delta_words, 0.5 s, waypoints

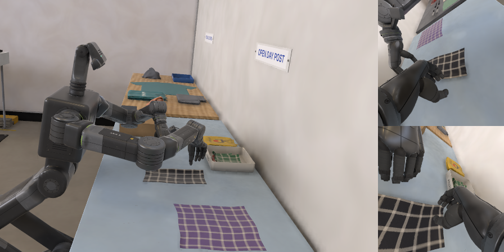R 74 598 1506, -1 100 9, 25 -9 96, 32, tips 15 23 124, 21 70 125, 4 70 125, -13 71 122, -27 73 110. L -85 598 1571, -3 100 -3, -47 2 88, 32, tips 15 -24 125, 21 -70 126, 4 -71 125, -13 -71 121, -28 -73 109. Base. Camera 674, 3 28 96, 100 -10 0

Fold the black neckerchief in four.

R left 32 up 3 near 70 tipaway 1 cw 22 tipleft 4 open 1t500500500i500500500m500500500r500500500l500500500 L right 38 up 2 near 15 tipnear 4 ccw 20 tipleft 2 open 1t500500500i500500500m500500500r500500500l500500500 B500500500
